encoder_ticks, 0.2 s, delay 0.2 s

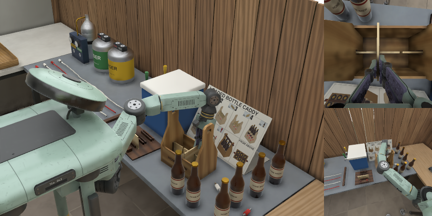R joints -41 102 94 68 69 105 147, 785 65 127, -28 -2 -96, -8 100 0, 4. Torso joints 619. Base. Camera -289 -997 1261, 53 66 -53, 78 -62 0
1585,3208,3115,2824,2834,3238,3719,4,619,0,0,2048

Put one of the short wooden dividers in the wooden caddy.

1581,3179,3131,2839,2854,3209,3716,0,619,0,0,2048
